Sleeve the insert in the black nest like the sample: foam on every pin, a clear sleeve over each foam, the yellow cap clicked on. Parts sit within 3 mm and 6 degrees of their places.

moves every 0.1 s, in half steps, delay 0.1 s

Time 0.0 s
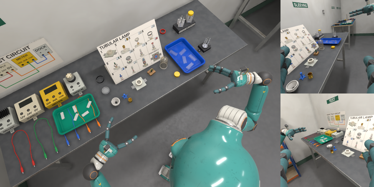C567 R585692348400507504505516598126t500425646i512574647m488574647e645750303 L468707288558509581579519442126t500575645i512426647m488426647e465748191

hold
R502492498e491500507 L500490500e498488496
R502476498502500502500e480496522 L502468498502500502500e497466492
R502460498e475486530 L502450498502500504500e499444490
R502452498502500502500e477476532 L502448498502500502500e505436488
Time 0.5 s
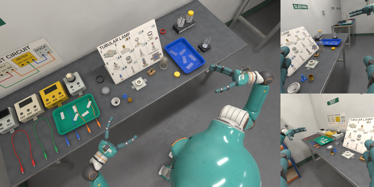C567 R585688348400505504505516599126t500425646i512574647m488574647e643749305 L468702288557509581579520442126t500575645i512426647m488426647e464744190

R502456498e479474528 L500456500e511438489
R500470502498500498500e480476522 L498478502498500498500e519448490
R496488504496500496500e486484517 L498500502496500496500e517468492
R494502503e493496507 L498514502e509492493
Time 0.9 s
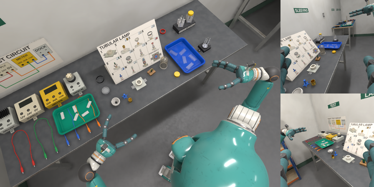C567 R585679348400505504505516599126t500425646i512574647m488574647e639744312 L468693288558509581579521442126t500575645i512426647m488426647e466731188

Re500502502 L498514502
hold
hold
Rt500501500i500499500m500499500 L500496498498500500500t500499500i500501500m500501500
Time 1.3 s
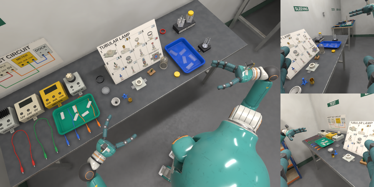C567 R584680348400506504505517598126t500425646i512574647m488574647e638743313 L468695288558509581579519442126t500575645i512426647m488426647e467730187

Rt500509500i500491500m500491500 L497498494492496495500t500491500i500509500m500509500
Rt500512500i500488500m500488500 L493498487485494490500t500488500i500512500m500512500
R500500500t500511500i500489500m500489500 L490500475476490481500t500489500i500511500m500511500
Rt500508499i500490499m500490499 L485500466464486474500t500492500i500511500m500511500
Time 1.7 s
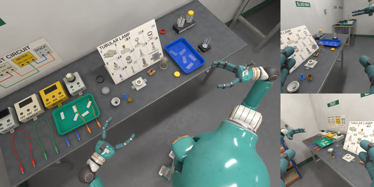C567 R585680348400506504505517598112t500435646i512564647m488564647e638743313 L467695286556513582582509443112t500565646i512436647m488436647e466729185

Rt500507500i500489500m500489500 L484500462459482472500t500493500i500511500m500511500
Rt500506500i500489500m500489500 L482498460457480470500t500494500i500511500m500511500
Rt500506500i500488500m500488500 L482500460457478468500t500494500i500511500m500511500
Rt500507500i500489500m500489500 L482500460459474468500t500494500i500511500m500511500
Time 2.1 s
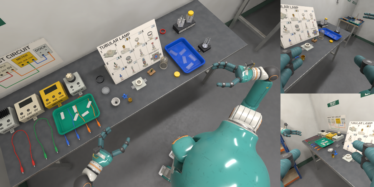C567 R584680348400506504505517598091t500443646i512551647m488551647e638743312 L463696278548528583587474458091t500557646i512448647m488448647e462721174

R500500500500500498500t500508500i500489500m500489500 L482500460461472468500t500493500i500511500m500511500
Rt500508500i500488500m500488500 L482500458461472468500t500492500i500511500m500511500
Rt500509500i500488500m500488500 L482500458463470468500t500491500i500512500m500512500
Rt500509500i500488500m500488500 L482500460463466470500t500491500i500512500m500512500
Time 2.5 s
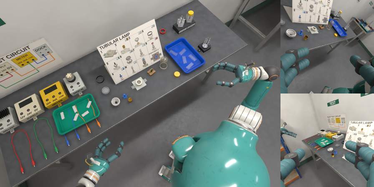C567 R584680348400507504505516598069t500452646i512538647m488538647e638743313 L458697269539543581583445489071t500549646i512461647m488461647e460710162

Rt500509500i500488500m500488500 L482500460465464470500t500491500i500512500m500512500
Rt500510500i500488500m500488500 L482500460467464471500t500491500i500512500m500512500
Rt500512500i500488500m500488500 L482500460467462471500t500489500i500506500m500506500
Rt500512500i500494500m500494500 L482500460469460471500t500488500i500505500m500505500
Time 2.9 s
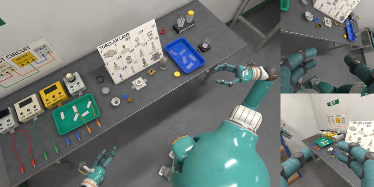C567 R584680348400507504505516598044t500463646i512524647m488524647e638743313 L454697260528557577566430528046t500538646i512475647m488475647e460697152

Rt500513500i500495500m500495500 L484502460471458473500t500487500
Rt500513500 L484502462472456475500t500497499i500504499m500504499
Rt500506498i500493498m500493498 L482500462474454475500t500490496i500509497m500509497
Rt500503500i500499500m500499500 L482500462476454476500t500497500i500500499m500500499
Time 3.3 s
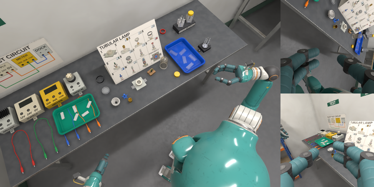C567 R585680348400507504505516598022t500478646i512518647m488518647e638743313 L450698251516570570537430561031t500527646i512479647m488479647e463684144

Rt500506498i500496499m500496499 L482502460478452478500i500498501m500498501
Rt500513496i500492497m500492497 L482502460478450478500
Rt500501500i500500499m500500499 L484502460480450480500
Rt500497502i500504501m500504501 L484502462482450482500i500499500m500499500
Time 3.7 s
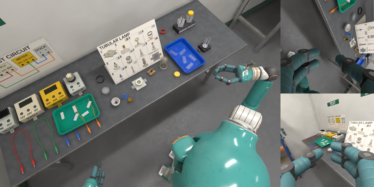C567 R584680348400507504505516598012t500484644i512513646m488513646e638743313 L446699243506578562503438578027t500523646i512479647m488479647e467670138

Ri500506502m500506502 L482502462484446482500
Rt500498501 L482500462485446484500
L484502460487446487500
L482502460489444487500
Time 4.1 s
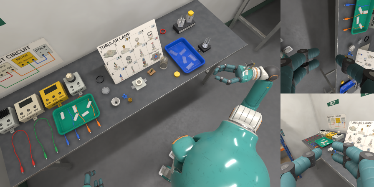C567 R585680348400507504505516598017t500482646i512516646m488516646e638743313 L441699233492587549459452578028t500524646i512478647m488478647e473657135

L482504460489444489500
L482504462491444491500
L484508464493442493500
L484512464495442493500
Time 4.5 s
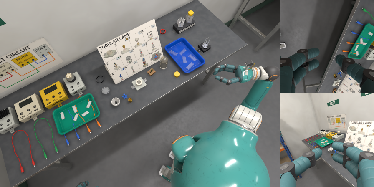C567 R584680348400507504505516598017t500482645i512517646m488517646e638743313 L437700225481591538430461559028t500524646i512478647m488478647e475658134

L484514464496442496500
L484518464498442500500
L484518464500440502500
L485518464500440502500
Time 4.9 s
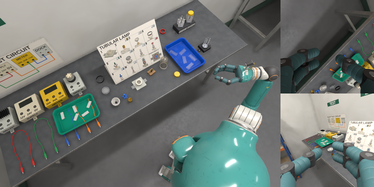C567 R584680348400507504505516598017t500482645i512517646m488517646e638743313 L433703217470592524410464524028t500524646i512478647m488478647e475659133

L485518468502444502500
L485518470502450504500
L488512477502462504500
L493508485502476502500
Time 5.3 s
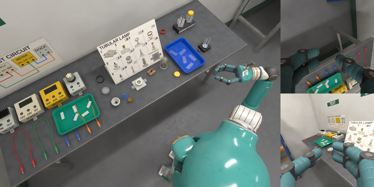C567 R584680348400507504505516598017t500482645i512517646m488517646e638743313 L429708208459591508410461481028t500524646i512478647m488478647e476659133

L499504494500488500500
L500500498500496500500
hold
hold
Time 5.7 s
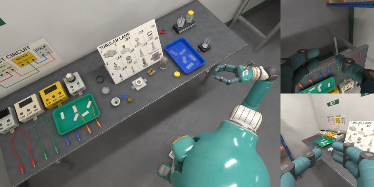C567 R585680348400507504505516598017t500482645i512517646m488517646e638743313 L428708207458591506412461474028t500523646i512478647m488478647e476658133

B501500499
B505498493
B514495481
B524492468
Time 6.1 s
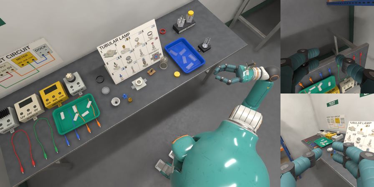C567 R586680349400507506507516598017t500482645i512517646m488517646e638743313 L427708210458591507411461475028t500523646i512478647m488478647e474658134

B533489455
B541485445
B547483436
L500500504 B551481430
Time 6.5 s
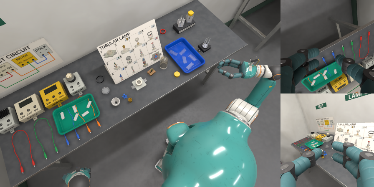C567 R591680357402507518519516597017t500482645i512517646m488517646e639743315 L417708238459591512409461486028t500524646i512478647m488478647e453658159

B552480428
B552479428
B551480429
B548482433
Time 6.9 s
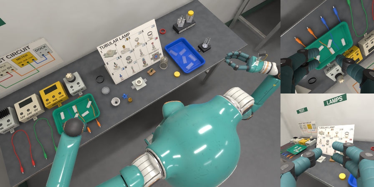C567 R604680371409507541542516589017t500482645i512517646m488517646e641743318 L407708299464591521408461509028t500524646i512478647m488478647e426658206

B543484441
B536487451
B528490462
B518494475
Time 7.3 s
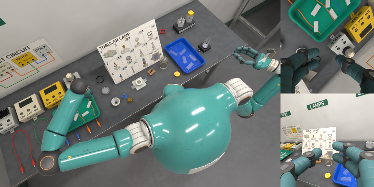C567 R616680379418507556557517581017t500482645i512517646m488517646e643743320 L409708343468591527411461525028t500524646i512478647m488478647e411658250

B508497488
hold
hold
hold
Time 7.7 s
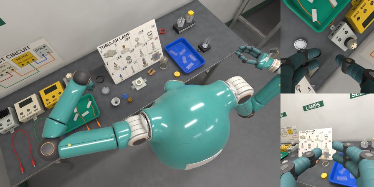C567 R619680380420507559559516579017t500482645i512517646m488517646e644743321 L411708350468591528412461527028t500523646i512478647m488478647e409658262

R500500502
hold
hold
hold
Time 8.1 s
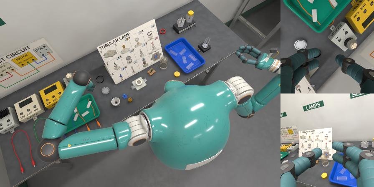C567 R619680380420507559559516579017t500482645i512517646m488517646e644743320 L410708350469591528412461527028t500523646i512478647m488478647e408658261

R500498518496500500500 L494508495498500498500
R498498540492498501500 L489518493496500496500
R497496568486498503500 L479532488493498491500
R495494592480498502500 L472544481489498487500
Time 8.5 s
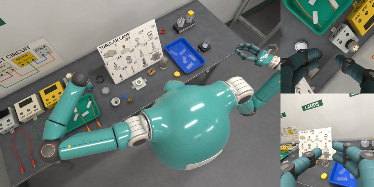C567 R619680384419508558559519579017t500482645i512517646m488517646e646742323 L409710349470592527411463528028t500524646i512478647m488478647e408660261

R485492605476498502500 L470552481487500485500
R473490608474498501500 L472556483487498485500
R453490604474500501500 L475558485487498485500
R436490596474500501500 L479560488487498485500
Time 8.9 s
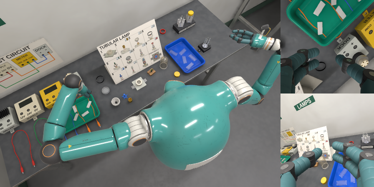C567 R614678409417518553556536575017t500482645i512517646m488517646e654733338 L403723344482597517407477529028t500523646i512478647m488478647e408664260

R427488591474500501500 L481562488487498485500
R421488585474502501500 L481562490487498485500
R413490568474502501500 L483564490487498485500
R403492547474502501500 L483566490487500485500
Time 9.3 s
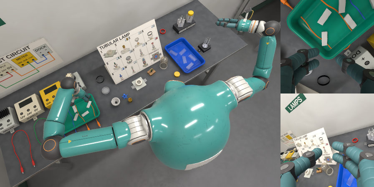C567 R598676428417528548555551566017t500482645i512517646m488517646e658721355 L399737342493600507405492530028t500523646i512478647m488478647e407666263

R393492521474502501500e490456563 L487562491489500489500
R385494503474502501500e486456561 L491558493493498491500
R385496488472504499500e482452560 L494544495496498496500
R384498478472504499500 L498528498
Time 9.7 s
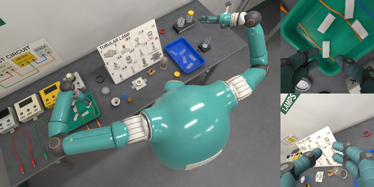C567 R574675433418537542556563553017t500482645i512517646m488517646e657710369 L396750340502600500404502529028t500523646i512478647m488478647e405679267

R387498466474502499500 L500512500500500500500
R390502455474502499500
R393502445474504499500
R396506439472504499500e437468566
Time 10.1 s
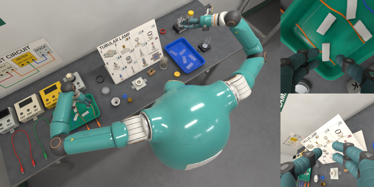C567 R550676425419546536558572538017t500482645i512517646m488517646e651699383 L396752340502600499404502529028t500523646i512478647m488478647e405682267

R400514438474504497500e425480563
R406524436474504497500e418490556
R410534435474506497500
R414548435472506497500
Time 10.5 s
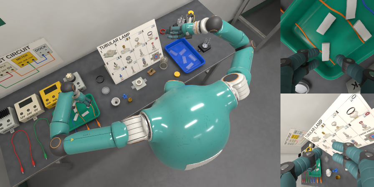C567 R527680412421554529561577521017t500482645i512517646m488517646e635694396 L396752340502600499404502529028t500523646i512478647m488478647e405681267

R420552438474506495500
R422558438474506495500
R429568447474508495500
R436578457474508495500
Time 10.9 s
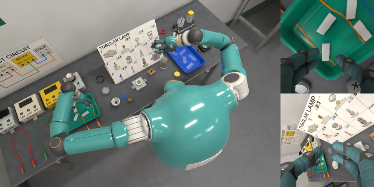C567 R509693398424562522563577502017t500482645i512517646m488517646e615697404 L396752340502600499404502529028t500523646i512478647m488478647e405681267

R441588466477508494500
R446592473477508494500 L500500500
R452584479480506496500
R457570488486506497500
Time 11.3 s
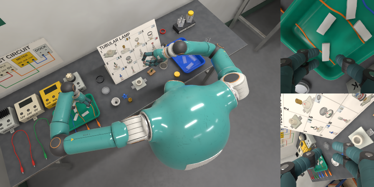C567 R498710391428568515566574486017t500482645i512517646m488517646e601709401 L396752340502600499404502529028t500523646i512478647m488478647e405681267

R470546495
R482524498498500500500
R492510501
hold
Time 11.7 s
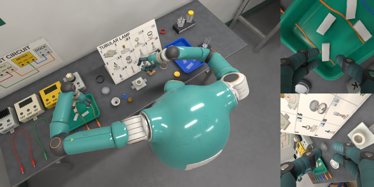C567 R490722390429570513567571480017t500482645i512517646m488517646e596715398 L396752340502600499404502529028t500523646i512478647m488478647e405681267

R500500500
hold
L500502500
L500510500
L502520502
L502534504500498500500
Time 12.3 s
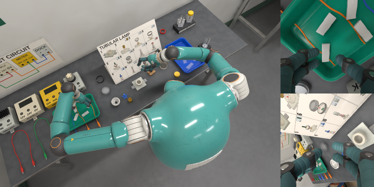C567 R490722390429570513567571480017t500482645i512517646m488517646e596715398 L396753340502600499404502529028t500523646i512478647m488478647e405682267

L502542504500496500500
L502542502
L502534502500498500500
L502524502
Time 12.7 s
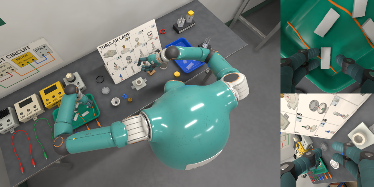C567 R490722390429570513567571480017t500482645i512517646m488517646e596715398 L397762340502600499404502528028t500523646i512478647m488478647e406688268

L500514502
L500508500
hold
L502506500
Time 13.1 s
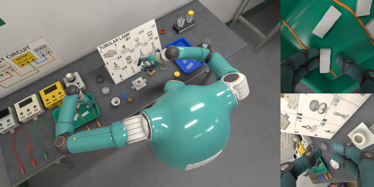C567 R490722390429570513567572480017t500482645i512517646m488517646e596715398 L397765341502600499404502527028t500523646i512478647m488478647e406690269

hold
Lt500501500
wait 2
L502504498500500500500
L502502498t500497500i500504500m500504500
L502502500500500500500t500496500i500505500m500505500
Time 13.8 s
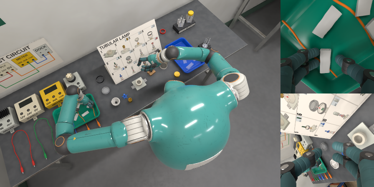C567 R490722390429570513567571480017t500482645i512517646m488517646e596715398 L397765341501600499404501527027t500523645i512479646m488479646e406690269

hold
Lt500499500i500501500m500501500
Lt500499500i500501500m500501500
hold
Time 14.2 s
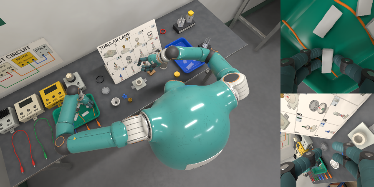C567 R490722390429570513567572480017t500482645i512517646m488517646e596715398 L397765341501600499404501527020t500520645i512483646m488483646e406690269

hold
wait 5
L500500498
L500496498
L500488500
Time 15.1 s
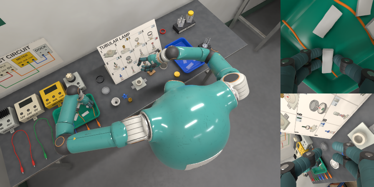C567 R490722390429570513567571480017t500482645i512517646m488517646e596715398 L397765341501600499404501527019t500519645i512483646m488483646e406690269

L500472502
L503454506502502500500t500499500
L512438517504510496500
L521430532507518491500
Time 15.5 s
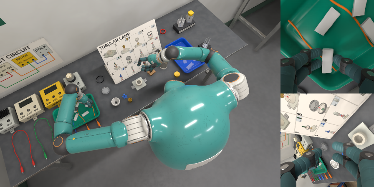C567 R490722390429570513567572480017t500482645i512517646m488517646e596715398 L397759341501600500404501527019t500519645i512483646m488483646e405686268

L535430554510526485500i500501500m500501500
L545436571514534481500
L552438580518540480500
L554440582518540480500
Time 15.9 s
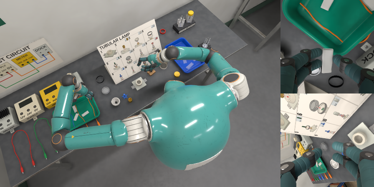C567 R490722390429570513567572480017t500482645i512517646m488517646e596715398 L403746350510599505410506542019t500519645i512483646m488483646e404685274

L558442580520540480500
L562446579524540480500
L572460568526538483500
L585474557528538485500e510536541
